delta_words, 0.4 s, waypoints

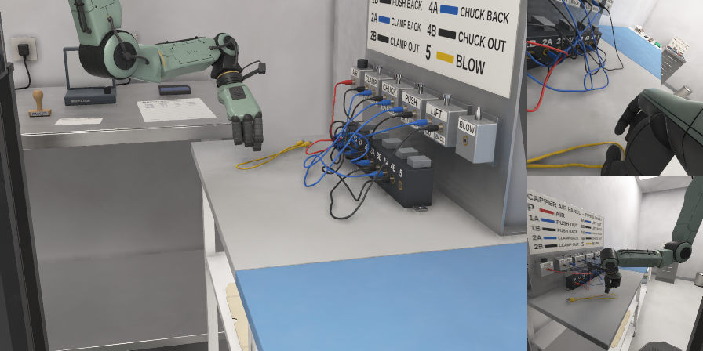R -30 436 1503, 10 99 2, 28 -1 -96, 10, tips 22 35 129, 23 77 131, 8 52 89, -14 49 79. Base. Camera 477, 0 32 95, 100 1 0

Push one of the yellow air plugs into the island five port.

R right 55 up 17 away 79 tipaway 1 ccw 20 tipright 2 open 1t500500500i500500500m500500500r500499500
